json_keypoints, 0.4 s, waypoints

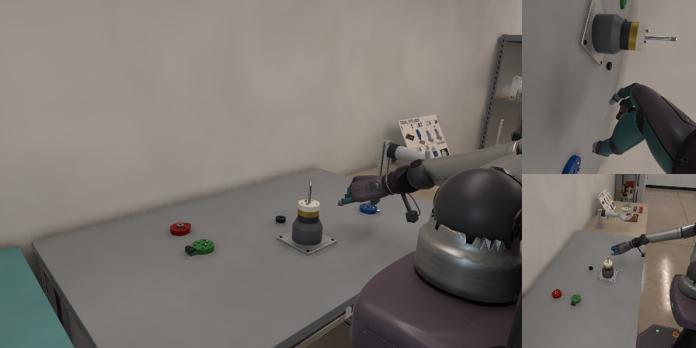R 504 -394 76, 61 -48 -62, 62 79 0, 52, tips 14 1 124, 15 92 125, 6 44 74, -10 40 66, -21 39 59. Base. Camera -103 546 500, 71 -64 -30, -67 -75 3
{"arm": {"points": [430.1, -336.3, 151.3, 481.6, -422.6, 76.5, 526.0, -365.9, 76.3], "thumb": [14.3, 0.9, 124.5], "index": [14.9, 92.2, 125.2], "middle": [6.1, 43.6, 74.1], "ring": [-9.6, 40.5, 65.6], "little": [-21.3, 38.8, 59.4]}, "base": [0.0, 0.0, 0.000]}

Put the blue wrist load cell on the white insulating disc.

{"arm": {"points": [504.9, -371.2, 131.4, 496.6, -472.2, 57.8, 565.7, -452.1, 57.5], "thumb": [14.4, 1.0, 124.5], "index": [15.0, 92.7, 125.0], "middle": [6.1, 43.5, 73.5], "ring": [-9.7, 40.5, 65.4], "little": [-20.9, 39.0, 58.6]}, "base": [0.0, -0.1, 0.000]}
